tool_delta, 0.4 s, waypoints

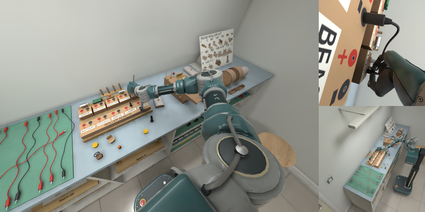R -167 528 579, 9 54 84, -99 -3 13, 0, tips 15 38 105, 18 59 108, 7 45 63, -10 43 56, -22 41 51. Base. Head -36 52. Camera 1396, 0 79 62, 100 0 0

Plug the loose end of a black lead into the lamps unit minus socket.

R501500499500500499501t500497500i500502500m500500501r500500501l501500501 B500500500 E500500
